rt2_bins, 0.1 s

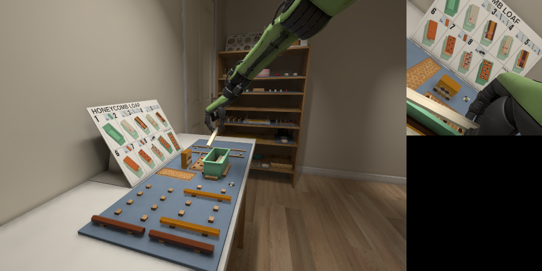R 76 -815 161, -10 -2 -99, 74 -68 -6, 9, tips 15 35 124, 23 59 126, 6 60 125, -10 44 55. Base. Camera 422 -135 330, -38 -89 -25, -92 39 -1

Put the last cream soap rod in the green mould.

0 128 128 125 128 128 128 255 128 128 128 128 128 128 128 128 128 128 128 128 128 128 128
